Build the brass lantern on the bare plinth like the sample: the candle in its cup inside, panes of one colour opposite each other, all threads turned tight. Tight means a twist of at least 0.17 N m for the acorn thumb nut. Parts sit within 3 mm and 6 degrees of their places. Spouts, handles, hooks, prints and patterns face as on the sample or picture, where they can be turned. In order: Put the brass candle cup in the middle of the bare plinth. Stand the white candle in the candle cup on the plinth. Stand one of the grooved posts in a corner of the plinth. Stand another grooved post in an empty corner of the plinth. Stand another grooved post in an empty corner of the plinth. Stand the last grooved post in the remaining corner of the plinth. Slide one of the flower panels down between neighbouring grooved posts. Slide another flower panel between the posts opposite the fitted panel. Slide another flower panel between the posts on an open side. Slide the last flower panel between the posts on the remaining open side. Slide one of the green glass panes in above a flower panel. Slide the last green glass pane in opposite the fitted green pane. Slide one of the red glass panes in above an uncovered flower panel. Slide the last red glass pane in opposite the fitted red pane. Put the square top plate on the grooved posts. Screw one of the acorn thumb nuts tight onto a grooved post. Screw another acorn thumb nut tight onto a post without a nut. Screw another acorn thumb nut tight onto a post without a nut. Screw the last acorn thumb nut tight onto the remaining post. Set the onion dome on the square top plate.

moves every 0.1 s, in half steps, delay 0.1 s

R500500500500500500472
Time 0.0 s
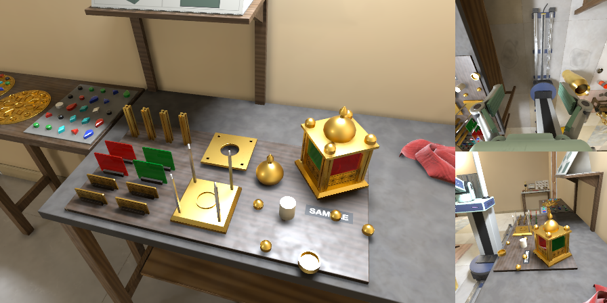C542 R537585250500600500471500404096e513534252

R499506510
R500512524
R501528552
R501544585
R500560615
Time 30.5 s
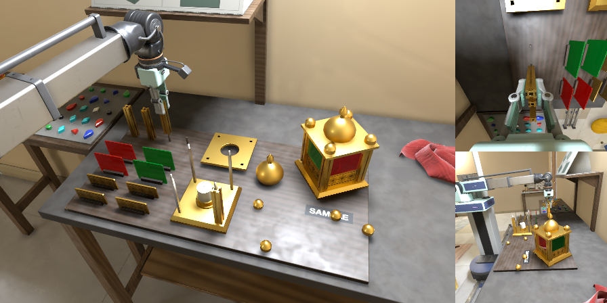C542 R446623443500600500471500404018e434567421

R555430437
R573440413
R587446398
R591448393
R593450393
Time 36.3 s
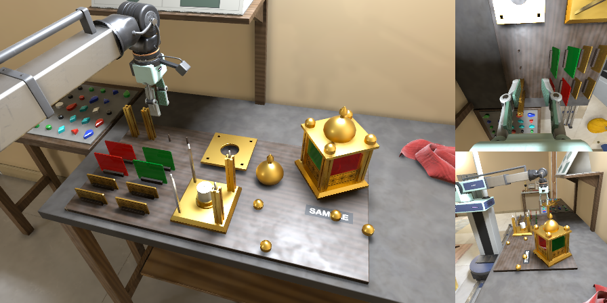C542 R444620435500600500472500404040e435563411

R422532572
R445522551
R471512527
hold
hold
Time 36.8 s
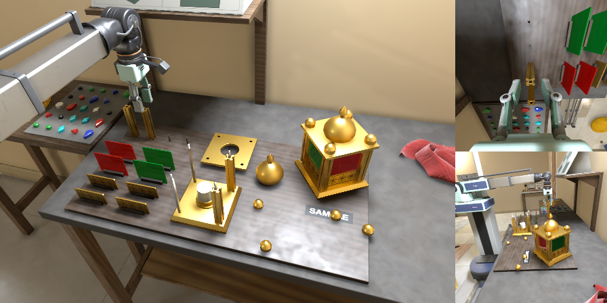C542 R431625448500600500472500404040e421569425

R498500500500502500500
hold
hold
R500500500
R500510500
R500528500
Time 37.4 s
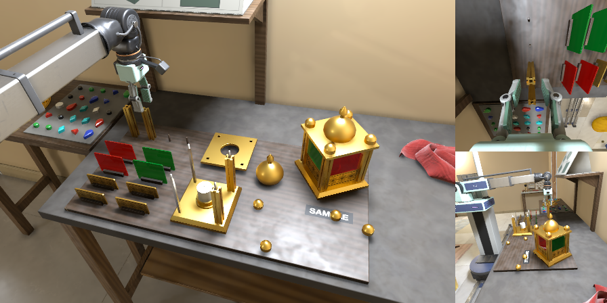C542 R431625448500600500471500404040e421569425

R500546500
R500556500500498500500
R500546500
R500530500
hold
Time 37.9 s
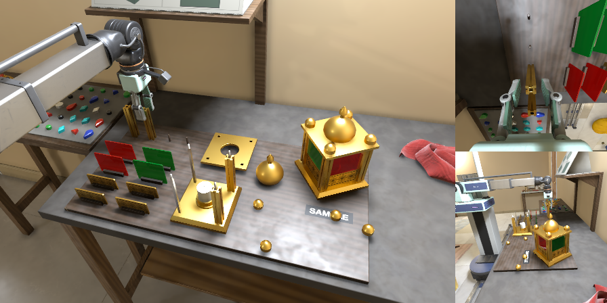C542 R431635448500600500472500404040e421578425

hold
R500500500500500500460
hold
hold
hold
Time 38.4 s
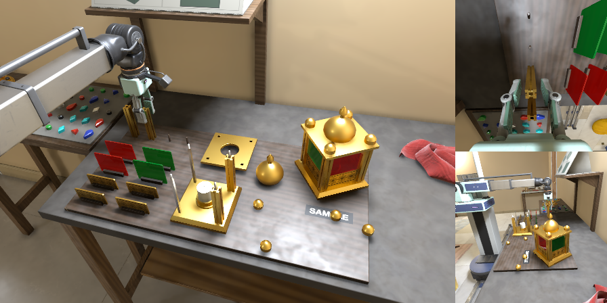C542 R431635448500600500472500404020e421578425

hold
hold
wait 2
R500484500
R500464500
R500426500
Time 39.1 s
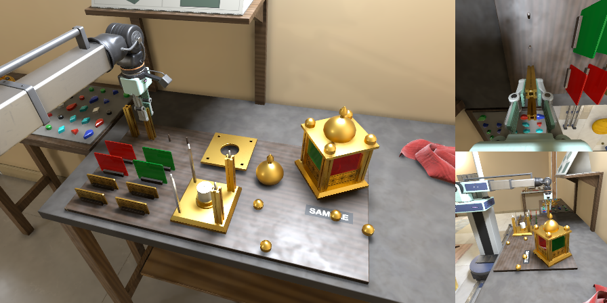C542 R431634448500600500472500404018e421576425

R503398494
R513384471
R524390440
R540412406
R548434382
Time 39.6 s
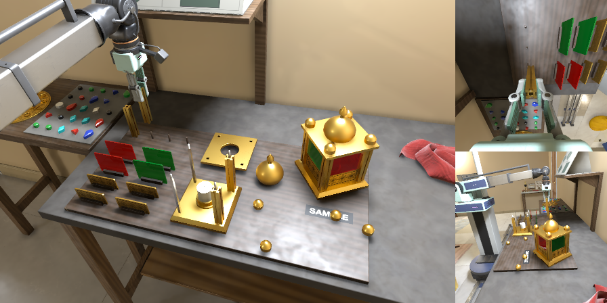C542 R434612440500600500472500404018e424558417

R554452369
R556458363
R556462363
R556462363
R556462363
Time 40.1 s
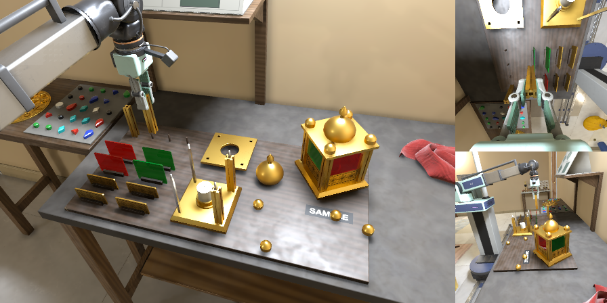C542 R446603411500600500472500404018e433550390

R556462363
R556460363
R556462363
R554464369
R548470382
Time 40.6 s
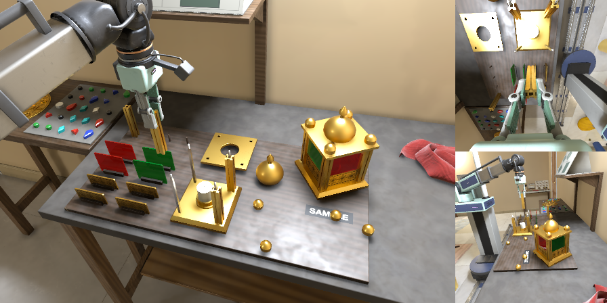C542 R458595382500600500472500404018e442544364

R535486413
R521500448
R511506475
hold
hold
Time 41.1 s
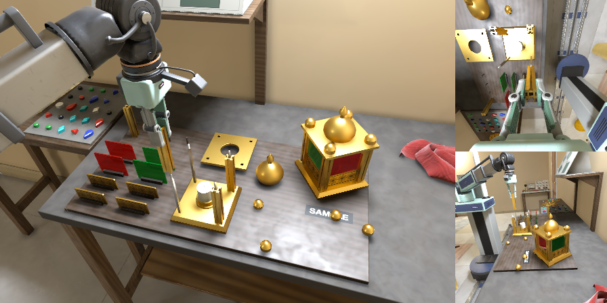C542 R462594370500600500472500404018e445543353

R500500500
hold
hold
R500510502
R500520502
R500532502
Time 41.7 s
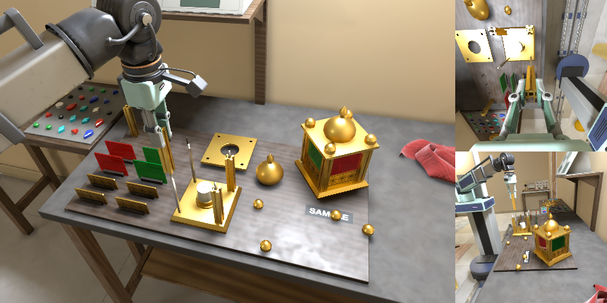C542 R463595370500600500472500404018e445543353

R500538500
R498546500
R498554500
R500576500
R500600500
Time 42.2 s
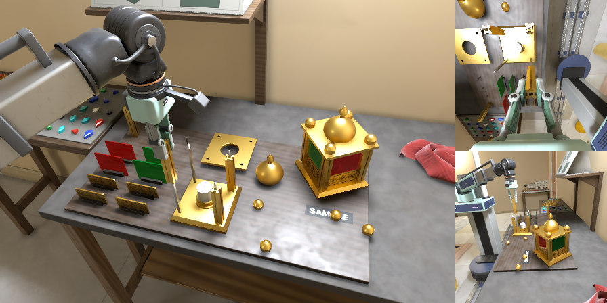C542 R462605371500600500472500404018e445554353

R500614500
R500614500
R500590500
R500564500
R500534500
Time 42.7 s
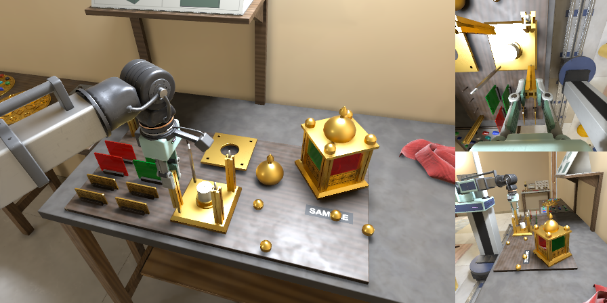C542 R462627371500600500472500404018e445572353

hold
hold
hold
R500502500500500500514
hold
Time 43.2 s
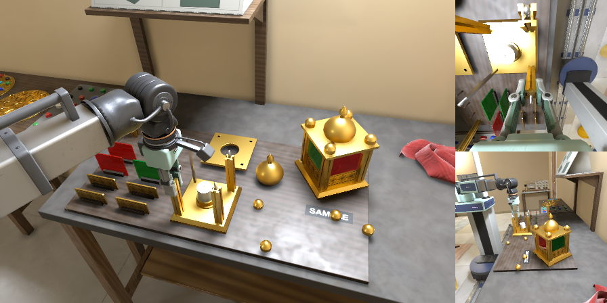C542 R462630371500600500472500404019e445573353

hold
hold
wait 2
R500486500
R500466500
R500430500
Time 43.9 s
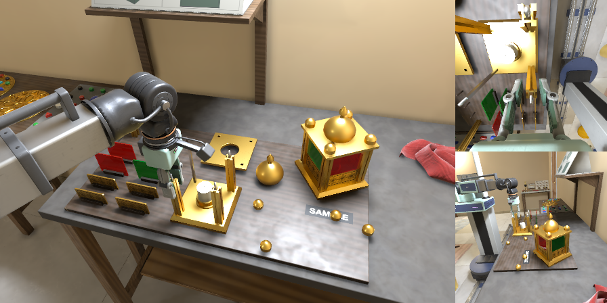C542 R462628371500600500472500404032e445572353

R498402504
R490384519
R476384542500500500508
R456414576
R441454605
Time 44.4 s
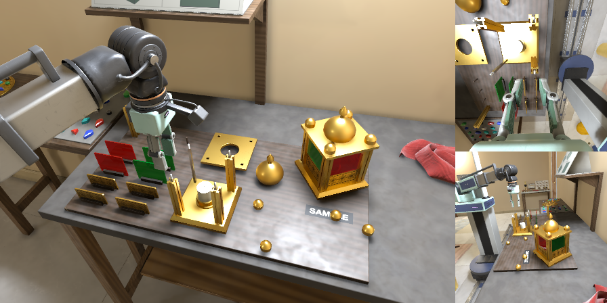C542 R459606376500600500472500404039e442553358

R431496622
R429520627
R427534627
R427540625
R429542625
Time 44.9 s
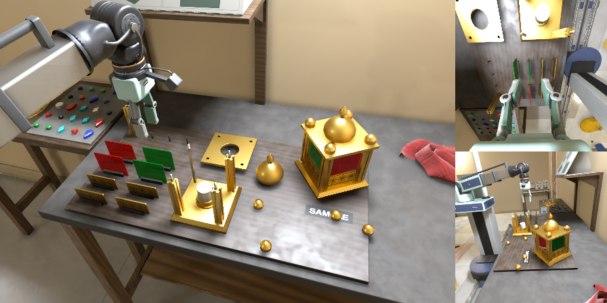C542 R444609402500600499472500404040e431556382

R429540625
R429540625
R429540625
R429542625
R429540623
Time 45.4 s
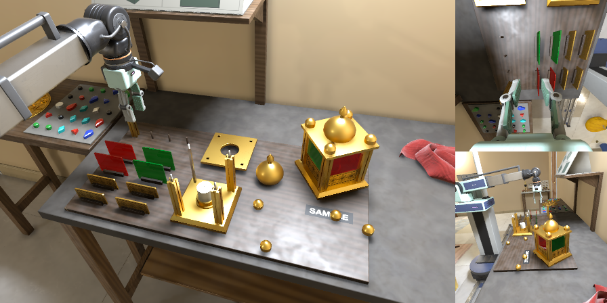C542 R430618429500600499472500404040e419563407

R431538620
R436536610
R451528585
R466518561
R483510530
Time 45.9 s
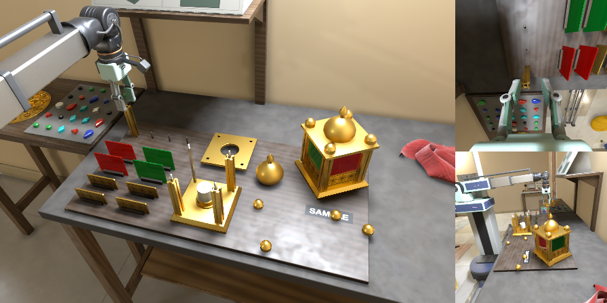C542 R418625449500600499472500404040e410568425

R491504513
R498502504
hold
hold
R500520500
R500538498
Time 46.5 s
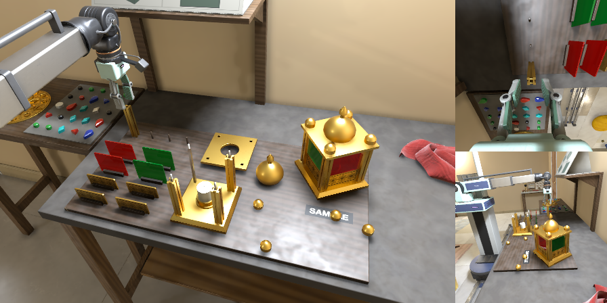C542 R416626452500600500472500404040e408570429

R500554498
R500554500
R500538500
hold
hold
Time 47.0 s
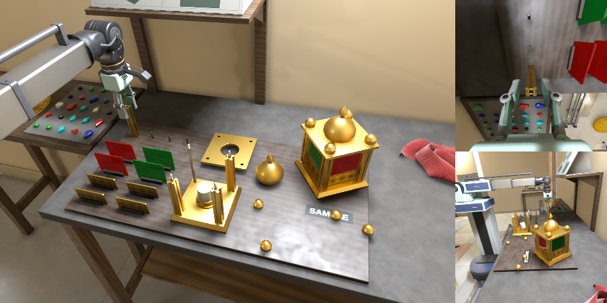C542 R416635452500600500472500404040e408577428

R500500500500500500460
hold
hold
hold
hold
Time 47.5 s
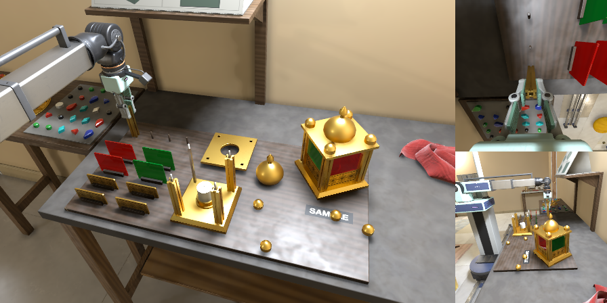C542 R416635452500600500472500404018e408578428

hold
R500482500
R500460500
R502420498
R507388493
R529378469
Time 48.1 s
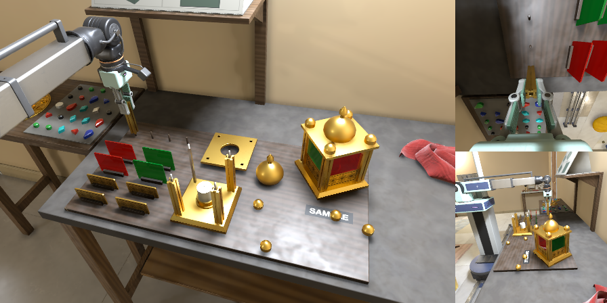C542 R417628452500600500472500404018e409569428

R554388441
R581414412
R597436395
R604450386
R606454384
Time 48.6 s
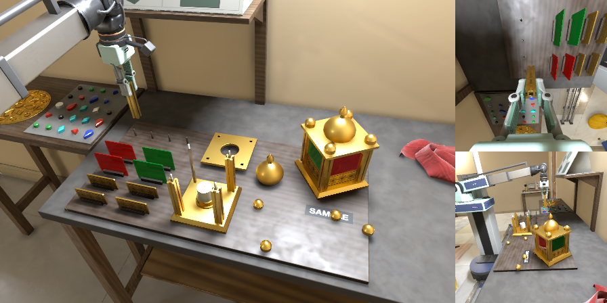C542 R431608437500600500472500404018e422553412

R606456384
R606456384
R606456384
R606456384
R602458390
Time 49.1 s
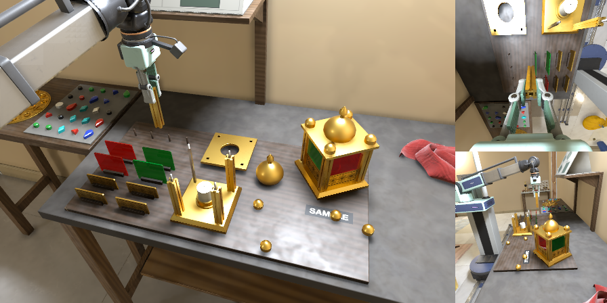C542 R453598413500600500472500404018e442545390

R593464397
R570482423
R545498450
R523506476
hold
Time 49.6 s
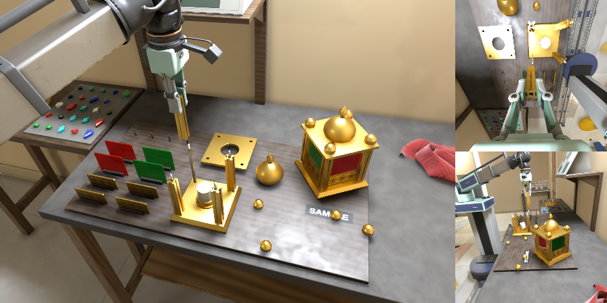C542 R469594395500600500472500404018e453542377

R502500498
hold
hold
R500510502
R498520502
R498532500
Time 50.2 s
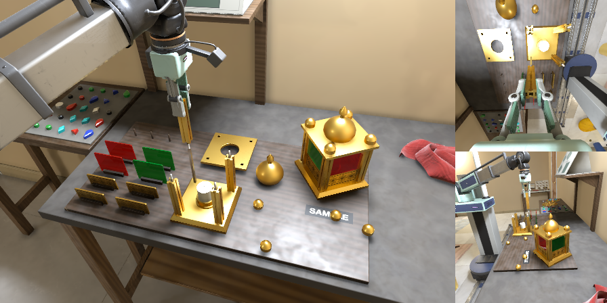C542 R470595395500600500472500404018e453544376

R500538500
R500546500
R500556500
R500576500
R500600500
